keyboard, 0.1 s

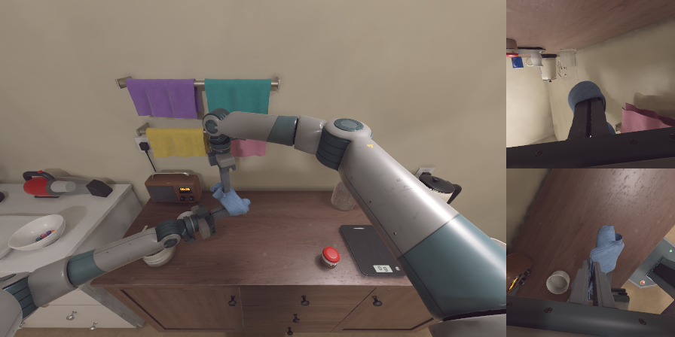R -103 435 487, 0 100 -1, 44 -1 -90, 8. L -62 515 469, 84 6 54, -54 7 84, 3. Base. Head 0 35. Camera 802, 0 58 82, 100 0 0

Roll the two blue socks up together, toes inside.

R> f3 w2 x2 L> i2 j1
